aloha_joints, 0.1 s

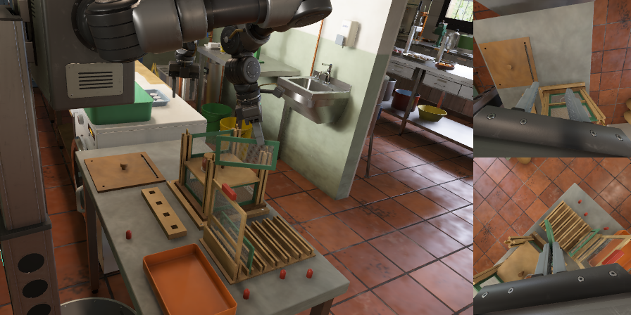R joints 107 18 -124 123 -74 -16 49, 487 -226 329, 30 -22 -93, -61 -79 0, 5. L joints 98 35 -113 109 -71 1 48, 489 257 305, 0 0 -100, 91 -42 0, 52. Torso joints 930. Base. Camera -183 -975 762, 56 70 -45, 81 -57 12
[1.713, 0.616, -1.976, 1.906, -1.232, 0.009, 0.830, 0.47, 1.860, 0.321, -2.172, 2.142, -1.283, -0.285, 0.855, 0.05, 0.930, 0.000, 0.000, 0.000]

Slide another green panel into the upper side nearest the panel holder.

[1.714, 0.616, -1.976, 1.907, -1.232, 0.009, 0.830, 0.47, 1.932, 0.312, -2.098, 2.136, -1.257, -0.245, 0.601, 0.00, 0.930, 0.000, 0.000, 0.000]
